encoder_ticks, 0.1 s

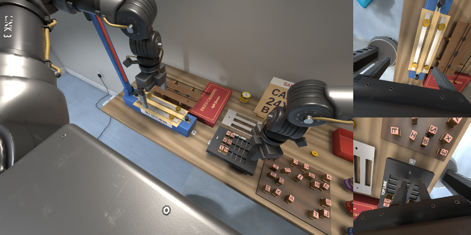R joints 102 12 -116 110 -64 3 65, 458 -98 97, 0 0 -100, -86 -52 0, 27. L joints 123 48 -123 126 -72 14 73, 431 330 209, 0 0 -100, 100 -2 0, 110. Torso joints 762. Base. Camera 114 38 622, 52 31 -80, 51 -86 0
3208,2182,724,3302,1325,2081,2792,27,3452,2595,653,3482,1229,2204,2873,110,762,0,0,2048

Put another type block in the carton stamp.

3214,2248,682,3304,1350,2076,2506,27,3452,2595,653,3482,1229,2204,2874,110,762,0,0,2048
